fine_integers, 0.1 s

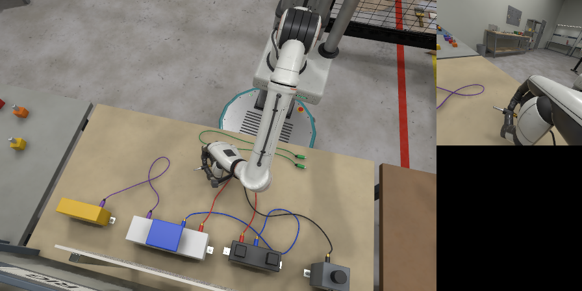R 612 -158 865, 19 -37 -91, -80 -60 8, 0, tips 25 53 153, 26 81 155, 9 64 89, -14 61 80, -31 59 72. Base. Camera 949 29 1875, -40 -16 -90, -35 94 -1
61223,-15832,86497,25494,-12489,5032,0,2512,5340,15333,2586,8118,15525,921,6436,8895,-1441,6114,7960,-3140,5893,7206,0,0,0

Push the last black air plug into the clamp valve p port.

62836,-11299,86531,26303,-10430,5141,33,2815,7537,14127,3027,6032,14318,920,6369,8940,-1507,6084,7971,-3041,5942,7232,10,-3,-1
